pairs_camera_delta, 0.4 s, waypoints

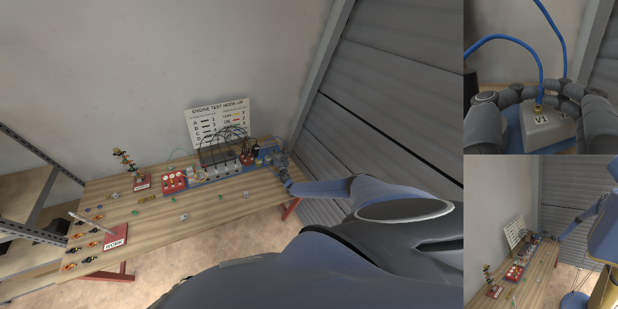R 374 -35 1242, 2 -76 65, 100 -3 -6, 4, tips 0 -15 157, 15 11 160, -15 13 160. Base. Camera 1011, 0 -66 -75

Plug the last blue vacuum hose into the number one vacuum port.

position x=+0 y=+4 z=+7 rotation rx=-0.1 ry=-0.1 rz=+0.2 grip=-4 thumb thumb_x=+0 thumb_y=+13 thumb_z=-8 index index_x=+0 index_y=-12 index_z=-7 middle middle_x=+0 middle_y=-13 middle_z=-7 | base forward=+0 left=+0 turn_left=+0.0
